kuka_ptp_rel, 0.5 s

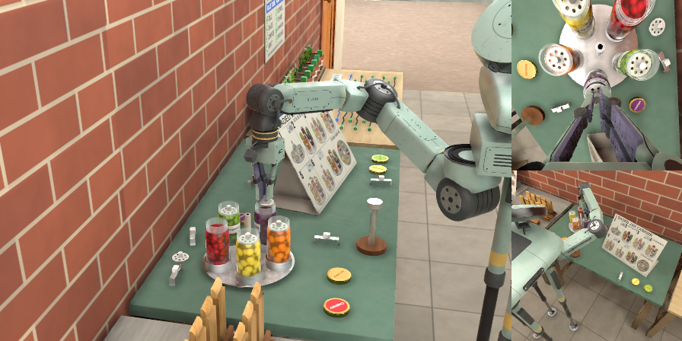R joints 49 114 -79 95 -65 98 -22, 717 28 168, 0 0 -100, 95 -31 0, 9. Torso joints 617. Base. Camera 423 1407 848, 21 -89 -40, -98 -22 -1

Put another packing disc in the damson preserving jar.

PTP_REL {A1 0.26, A2 -1.11, A3 -1.10, A4 1.51, A5 -1.10, A6 -1.44, A7 0.53}
GRIP(0.2)
